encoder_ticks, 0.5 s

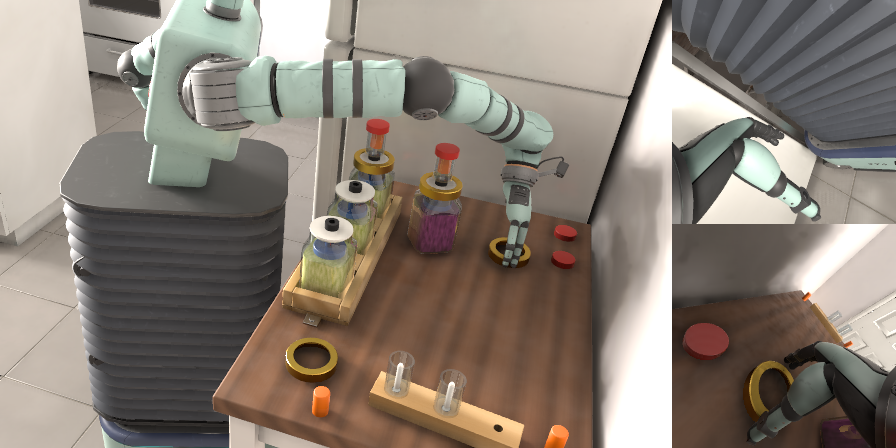R joints 110 32 -122 57 -109 109 -70, 609 -235 842, 0 0 -100, -28 -96 0, 81, tips 13 -11 103, 18 90 104, 4 90 105. L joints -44 24 -6 97 96 -40 -96, 53 285 513, 0 0 -100, -65 76 0, 81, tips 13 10 103, 18 -89 104, 3 -89 105. Torso joints 181. Base. Camera 183 -1212 1521, 9 83 -55, 100 -5 8
3296,2412,654,2699,808,3288,1255,81,13,-11,103,18,90,104,4,90,105,1551,2318,1982,3157,3140,1593,956,81,13,10,103,18,-89,104,3,-89,105,181,0,0,2048

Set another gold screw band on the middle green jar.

3284,2406,656,2690,808,3280,1258,81,13,-6,104,18,85,105,4,85,105,1551,2318,1982,3157,3140,1593,956,81,13,10,103,18,-89,104,3,-89,105,181,0,0,2048
